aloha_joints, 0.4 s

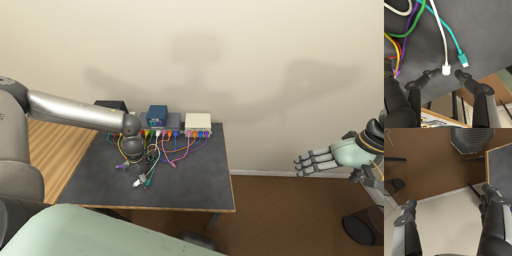R joints 145 57 -140 125 -74 21 59, 424 -330 275, 0 0 -100, 0 100 0, 126, tips 0 -75 145, 23 74 147, 0 74 147, -23 74 147. L joints 97 57 -130 124 -69 -9 -149, 334 328 44, -16 10 -98, -54 -84 0, 26, tips 0 22 145, 23 -102 129, 0 -21 147, -23 -102 129. Torso joints 797. Base. Camera 130 20 699, 64 17 -75, 25 -97 0
[1.698, 0.998, -2.268, 2.157, -1.196, -0.164, -2.608, 0.21, 0.000, 0.022, 0.145, 0.023, -0.102, 0.129, 0.000, -0.021, 0.147, -0.023, -0.102, 0.129, 2.525, 0.998, -2.442, 2.189, -1.291, 0.366, 1.028, 1.00, 0.000, -0.075, 0.145, 0.023, 0.074, 0.147, 0.000, 0.074, 0.147, -0.023, 0.074, 0.147, 0.797, 0.000, 0.000, 0.000]

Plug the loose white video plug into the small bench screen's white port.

[1.668, 1.000, -2.283, 2.151, -1.171, -0.205, -2.661, 0.21, 0.000, 0.022, 0.145, 0.023, -0.102, 0.129, 0.000, -0.022, 0.147, -0.023, -0.102, 0.129, 2.524, 0.998, -2.442, 2.189, -1.291, 0.366, 1.028, 1.00, 0.000, -0.075, 0.145, 0.023, 0.074, 0.147, 0.000, 0.074, 0.147, -0.023, 0.074, 0.147, 0.797, 0.000, 0.000, 0.000]
